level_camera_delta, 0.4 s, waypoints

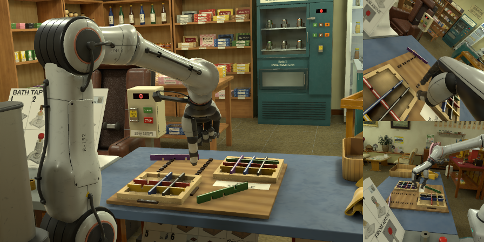R 20 376 1273, -2 100 3, 5 -2 100, 8, tips 21 45 176, 22 88 178, 9 62 105, -14 57 94, -30 55 84. Base. Camera 464, -1 21 98, 100 5 0

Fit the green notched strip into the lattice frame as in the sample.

R527499500500556498499t500500500i500500500m500500500r500500499l500500500 B500500500
